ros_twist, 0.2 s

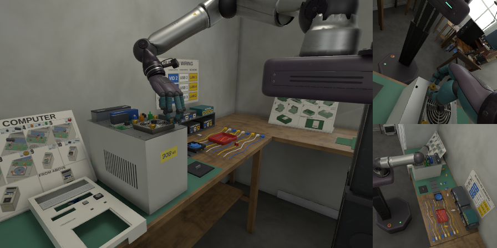R 410 170 272, 0 0 -100, -99 13 0, 24, tips 15 28 124, 24 66 125, 6 66 126, -10 40 67, -22 40 59. Base. Camera -26 614 422, 63 -73 -26, -76 -65 0

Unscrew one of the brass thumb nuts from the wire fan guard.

twist: {linear: {x: 0.000, y: 0.000, z: 0.000}, angular: {x: 0.00, y: 0.00, z: 0.00}}
gripper: {position: 0.015}
thumb: {thumb_x: 0.000, thumb_y: 0.023, thumb_z: 0.000}
index: {index_x: -0.001, index_y: -0.019, index_z: -0.001}
middle: {middle_x: 0.001, middle_y: -0.024, middle_z: -0.001}
ring: {ring_x: 0.000, ring_y: 0.000, ring_z: 0.000}
little: {little_x: 0.000, little_y: 0.000, little_z: 0.000}
cmd_vel: {linear: {x: 0.000, y: 0.000}, angular: {z: 0.00}}
